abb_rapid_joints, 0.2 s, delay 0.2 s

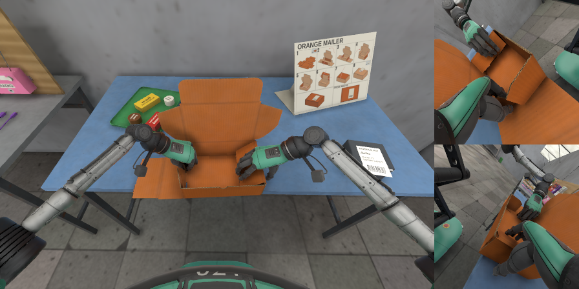R joints 19 39 -29 98 83 -73 -69, 397 -127 44, 1 15 -99, -2 99 15, 82, tips 15 1 126, 21 95 127, 4 100 126, -13 95 122, -28 96 106. L joints 27 33 -37 91 70 -68 -68, 449 108 18, 15 0 -99, 2 100 0, 0, tips 15 -38 124, 20 -50 125, 5 -50 125, -12 -49 121, -27 -48 109. Torso joints 326. Base. Head 0 48. Camera 97 -1 577, 63 0 -77, 0 -100 0
T_ROB_R: MoveAbsJ [18.6,38.8,-29.0,97.7,83.2,-73.0,-69.3], vmax, fine, tool0;
T_ROB_R: g_MoveTo 81.9;
T_ROB_R: Set_thumb [15.1,0.5,125.8];
T_ROB_R: Set_index [21.3,94.5,127.4];
T_ROB_R: Set_middle [3.5,100.3,125.6];
T_ROB_R: Set_ring [-12.9,95.2,121.7];
T_ROB_R: Set_little [-27.8,96.4,106.0];
T_ROB_L: MoveAbsJ [26.7,33.4,-37.4,91.1,70.0,-67.7,-68.5], vmax, fine, tool0;
T_ROB_L: g_MoveTo 0.0;
T_ROB_L: Set_thumb [14.7,-37.9,124.0];
T_ROB_L: Set_index [20.3,-49.8,125.0];
T_ROB_L: Set_middle [5.0,-49.7,124.6];
T_ROB_L: Set_ring [-11.9,-49.1,121.1];
T_ROB_L: Set_little [-27.3,-48.3,108.6];
Set_torso [325.5];
Set_base [0.0,0.0,0.0];
Set_head [-0.1,47.9];

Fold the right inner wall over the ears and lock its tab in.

T_ROB_R: MoveAbsJ [20.1,38.2,-30.6,95.9,81.1,-73.5,-68.9], vmax, fine, tool0;
T_ROB_R: g_MoveTo 80.9;
T_ROB_R: Set_thumb [15.0,0.5,125.8];
T_ROB_R: Set_index [21.2,96.7,126.1];
T_ROB_R: Set_middle [3.5,100.1,125.6];
T_ROB_R: Set_ring [-12.9,95.0,121.7];
T_ROB_R: Set_little [-28.0,97.0,106.0];
T_ROB_L: MoveAbsJ [26.5,32.8,-37.9,89.2,69.7,-67.1,-69.6], vmax, fine, tool0;
T_ROB_L: Set_thumb [18.9,-68.8,109.0];
T_ROB_L: Set_index [19.2,-35.5,118.4];
T_ROB_L: Set_middle [4.2,-43.4,121.6];
T_ROB_L: Set_ring [-11.6,-45.3,119.8];
T_ROB_L: Set_little [-26.8,-47.7,108.3];
Set_base [0.1,0.0,0.0];
Set_head [-0.1,47.8];
